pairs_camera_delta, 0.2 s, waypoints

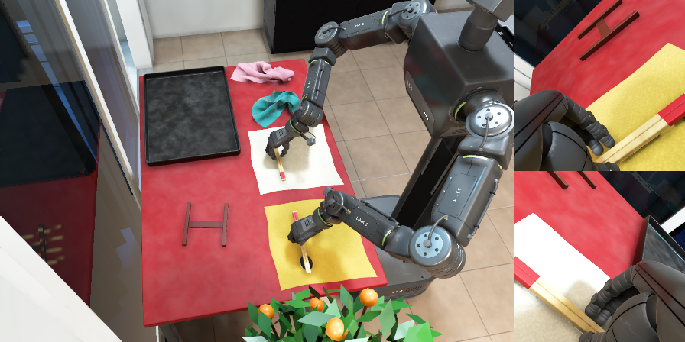R 72 -54 1453, -1 59 81, -99 13 -10, 15, tips 12 24 105, 20 51 106, 5 51 106, -9 36 47, -19 35 42. L 130 200 1265, -1 59 81, 98 -16 12, 15, tips 11 -22 105, 19 -49 106, 5 -50 106, -8 -36 47, -18 -35 43. Base. Camera 1161, 1 -59 -81

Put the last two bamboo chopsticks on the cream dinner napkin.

R: grip=+19 thumb thumb_x=+1 thumb_y=-10 thumb_z=+0 index index_x=+0 index_y=+12 index_z=+0 middle middle_x=+0 middle_y=+12 middle_z=+0 ring ring_x=+0 ring_y=-2 ring_z=+5 little little_x=+1 little_y=-2 little_z=+3 | L: grip=+20 thumb thumb_x=+1 thumb_y=+10 thumb_z=-1 index index_x=+0 index_y=-15 index_z=-1 middle middle_x=+0 middle_y=-12 middle_z=-1 ring ring_x=+0 ring_y=+3 ring_z=+3 little little_x=+0 little_y=+2 little_z=+4 | base forward=+0 left=+0 turn_left=+0.0
